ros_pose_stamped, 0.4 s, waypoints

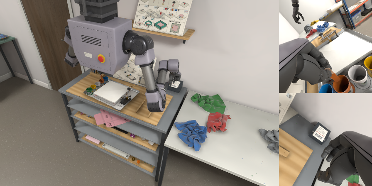R 379 -328 253, -9 0 -100, 100 -1 -9, 31, tips 15 24 124, 22 69 125, 5 70 125, -11 40 66, -27 38 59. L 372 364 145, -12 -22 -97, 13 96 -24, 0, tips 15 -41 124, 21 -53 126, 5 -53 125, -12 -42 56, -28 -40 52. Base. Camera -744 -595 1019, 71 34 -61, 45 -89 2
right_pose: {position: {x: 0.3795, y: -0.3277, z: 0.2528}, orientation: {x: -0.709, y: -0.704, z: 0.030, w: 0.031}}
right_gripper: {position: 0.0312}
right_thumb: {thumb_x: 0.0150, thumb_y: 0.0235, thumb_z: 0.1244}
right_index: {index_x: 0.0225, index_y: 0.0694, index_z: 0.1250}
right_middle: {middle_x: 0.0050, middle_y: 0.0701, middle_z: 0.1252}
right_ring: {ring_x: -0.0113, ring_y: 0.0402, ring_z: 0.0659}
right_little: {little_x: -0.0271, little_y: 0.0377, little_z: 0.0595}
left_pose: {position: {x: 0.3723, y: 0.3640, z: 0.1448}, orientation: {x: -0.074, y: -0.989, z: 0.116, w: 0.050}}
left_gripper: {position: 0.0000}
left_thumb: {thumb_x: 0.0149, thumb_y: -0.0414, thumb_z: 0.1241}
left_index: {index_x: 0.0210, index_y: -0.0534, index_z: 0.1257}
left_middle: {middle_x: 0.0050, middle_y: -0.0527, middle_z: 0.1250}
left_ring: {ring_x: -0.0117, ring_y: -0.0419, ring_z: 0.0560}
left_little: {little_x: -0.0276, little_y: -0.0396, little_z: 0.0515}
base: {forward: 0.0000, left: 0.0000, turn_left: 0.000}

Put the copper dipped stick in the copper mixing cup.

right_pose: {position: {x: 0.3795, y: -0.3275, z: 0.2528}, orientation: {x: -0.709, y: -0.704, z: 0.029, w: 0.031}}
right_gripper: {position: 0.0315}
right_thumb: {thumb_x: 0.0147, thumb_y: 0.0234, thumb_z: 0.1249}
right_index: {index_x: 0.0224, index_y: 0.0703, index_z: 0.1252}
right_middle: {middle_x: 0.0050, middle_y: 0.0705, middle_z: 0.1254}
right_ring: {ring_x: -0.0114, ring_y: 0.0402, ring_z: 0.0660}
right_little: {little_x: -0.0276, little_y: 0.0376, little_z: 0.0588}
left_pose: {position: {x: 0.3725, y: 0.3649, z: 0.1053}, orientation: {x: -0.072, y: -0.989, z: 0.113, w: 0.057}}
left_thumb: {thumb_x: 0.0159, thumb_y: -0.0522, thumb_z: 0.1201}
left_index: {index_x: 0.0200, index_y: -0.0468, index_z: 0.1233}
left_middle: {middle_x: 0.0050, middle_y: -0.0470, middle_z: 0.1222}
left_ring: {ring_x: -0.0115, ring_y: -0.0419, ring_z: 0.0559}
left_little: {little_x: -0.0274, little_y: -0.0397, little_z: 0.0515}
base: {forward: 0.0000, left: -0.0001, turn_left: 0.000}
